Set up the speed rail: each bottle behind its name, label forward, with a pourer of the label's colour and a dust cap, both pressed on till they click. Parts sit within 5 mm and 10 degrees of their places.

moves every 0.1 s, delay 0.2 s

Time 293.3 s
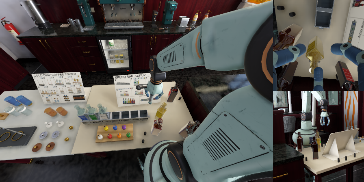C551 R531621333499600500535501594048t500468646i528516647m472516646e546507265

R532520501500506499500
R518515501500504498500
R507508501
R502503500
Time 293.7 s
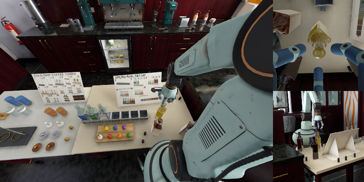C551 R550630334499600500547501588048t500468646i528516647m472516646e547508271

hold
hold
R501507501
R501515501t500505500i494497500m505497500
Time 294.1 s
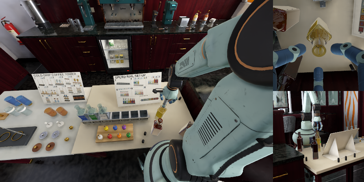C551 R552632334500600500549500587048t500468646i528516647m472516646e547508273

R501522501t500511500i489494500m510494500
R501524500t500511500i489494500m510494500
R500520500t500505500i498499499m504498500
R500513500t500507498i489494495m510494496
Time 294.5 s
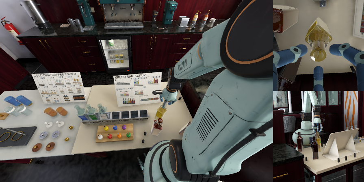C551 R553638334500600500549500587039t500472646i524514647m476514647e547509278

Rt500517492i477487486m522488487
Rt500525487i469482479m530483479
Ri471483480m528484480
R500500500
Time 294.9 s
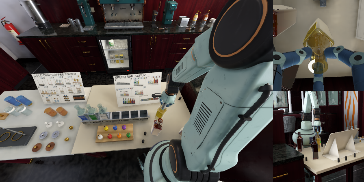C551 R553644334500600500549500587022t500480645i516510645m484509645e548511284

Ri471482479m528485480
R500497500
R500493500
R497485500501499500500t500524486i469482477m530485479
R492476499502498501500t500526485i468481475m531484477
R483467498504495501500
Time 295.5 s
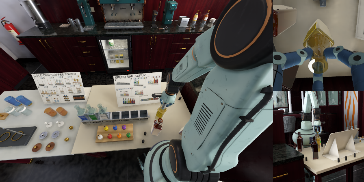C551 R553643334500600500549500587021t500481645i516509645m484508645e548510283

R474460497506492501500
R464460496508489501500
R455465496510487502500
R447473495511485503500
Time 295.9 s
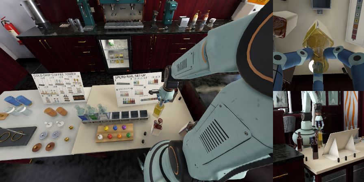C551 R544628333499600507540494591020t500481645i516510645m484508645e547507268

R443479495511484504500
R441484495510484505500
R439486495508484505500t500525485i467480474m531485477
R438489495505483504500
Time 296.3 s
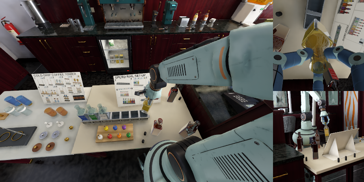C551 R521618332493597522520480596020t500482645i516510645m485508645e551506253

R438493496503483503500
R437500496501484502500
R439506496500484501500t500524486i466479472
R445511496500485501500
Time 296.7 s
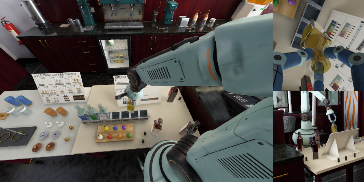C551 R494615329483595525497474597020t500482644i517510646m485509645e552506257

R452515496500487502500
R464515497500491502500
R476513498501494501500
R486509500501496501500
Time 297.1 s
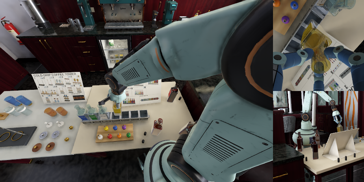C551 R472621327479596520478475594020t500482644i517510646m485509645e540508269

R494505500
R498501500
hold
hold
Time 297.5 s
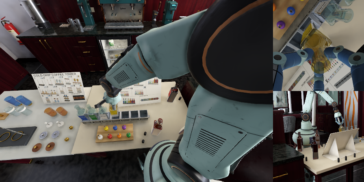C551 R466625327478595520473474593020t500482644i517510646m485509645e534510274

hold
R499500499501500501500t500523487i465479471
R498502499
R498503499500501501500
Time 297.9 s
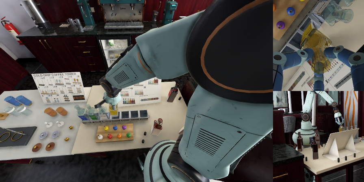C551 R466625327477595520473474593020t500482644i517510646m485509645e534510274

R499502498
R504502495
R509501492
R511501490
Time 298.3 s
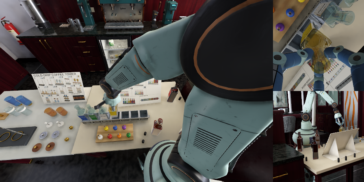C551 R465627326477595520474474593020t500482645i517510646m485509645e532510275

R510502491
R504505498499500499500
R496509505496500496500
R489515512493500493500
